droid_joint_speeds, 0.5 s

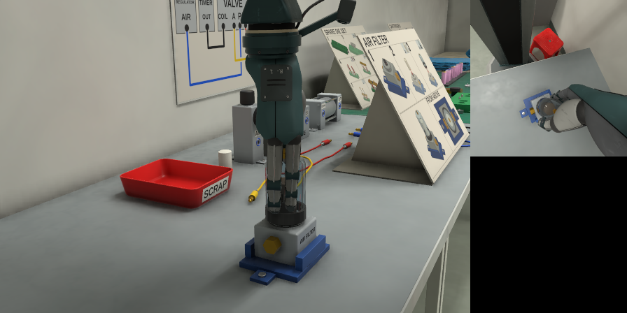R joints -22 75 117 -12 -105, 349 80 127, 37 -48 -80, -48 63 -60, 56, tips 19 44 124, 22 114 120, 3 115 125. Torso joints 980. Camera -23 538 297, 68 -68 -27, -71 -70 -3

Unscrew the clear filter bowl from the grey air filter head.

[-0.02, 0.01, 0.08, -0.09, -1.90, 0.57, -0.002, 0.000, -0.001, 0.000, -0.006, 0.002, -0.001, 0.025, -0.007, 0.000]
